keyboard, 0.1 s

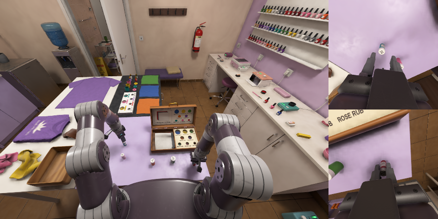R 220 816 284, 0 100 1, 100 0 -4, 19. L -323 750 436, 0 100 -1, 68 0 -74, 44. Base. Camera 1663, 0 71 71, 100 0 0

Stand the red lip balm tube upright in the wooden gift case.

R> x5
